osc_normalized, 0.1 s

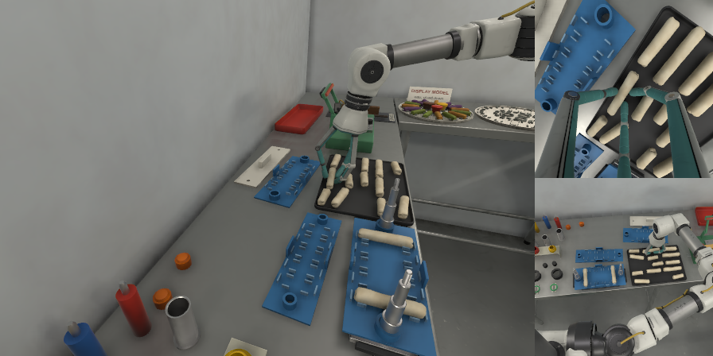R 586 -409 20, 16 2 -99, -98 -13 -16, 24, tips 0 -20 199, 15 10 198, -15 10 199. Base. Camera 488 263 414, 35 -78 -52, -92 -40 -2

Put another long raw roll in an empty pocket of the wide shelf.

[0.000, -0.001, 0.050, 0.000, 0.000, 0.000, 0.91, 0.000, 0.006, 0.000, 0.000, 0.000, 0.000, 0.000, 0.000, 0.000, 0.000, 0.000, 0.000]
